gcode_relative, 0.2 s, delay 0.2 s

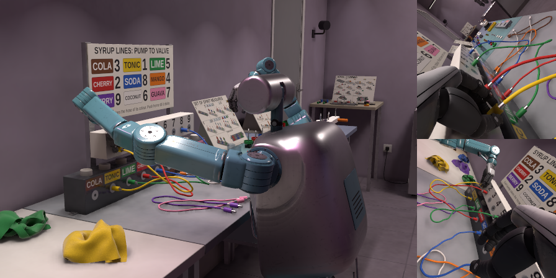R 425 -374 287, 9 18 -98, 58 79 19, 25, tips 15 27 125, 24 66 125, 6 67 126. L 664 126 198, 10 -21 -97, 4 98 -21, 12, tips 19 -35 124, 26 -62 126, 8 -62 127. Base. Camera -337 1424 520, 44 -88 -18, -89 -45 0

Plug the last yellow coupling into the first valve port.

T1 G91 G1 X0.0 Y0.0 Z0.0 A0.0 B0.0 C0.0 S24.3
T2 G91 G1 X-3.7 Y-1.5 Z-0.7 A-0.1 B0.2 C1.2 S18.3
T2 M100 (thumb) -0.1 1.6 -0.4
T2 M100 (index) 0.3 -1.9 -0.7
T2 M100 (middle) 0.1 -2.2 -0.5
